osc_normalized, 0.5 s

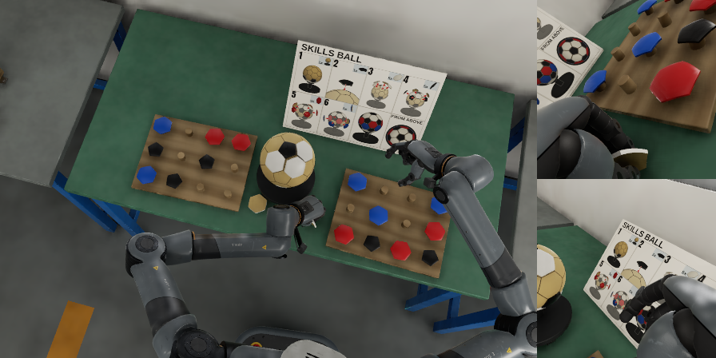R 614 -199 1051, -16 39 -91, 93 37 0, 40, tips 17 7 124, 27 85 125, 6 44 75, -13 40 67. L 518 -4 799, 1 0 -100, -71 70 -1, 0, tips 17 -41 122, 24 -57 124, 6 -57 123, -13 -40 64. Base. Camera 103 66 2334, 32 4 -95, 13 -99 0

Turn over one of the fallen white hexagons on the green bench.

[0.000, 0.000, 0.000, 0.000, 0.000, 0.000, 0.16, 0.000, 0.000, 0.000, 0.000, 0.000, 0.000, 0.000, 0.000, 0.000, 0.000, 0.000, 0.000, -0.004, -0.007, 0.022, -0.286, -0.292, 0.000, 1.00, -0.006, 0.017, 0.006, -0.001, -0.008, 0.001, 0.000, -0.006, 0.005, -0.001, -0.001, -0.022, 0.000, 0.000, 0.000]
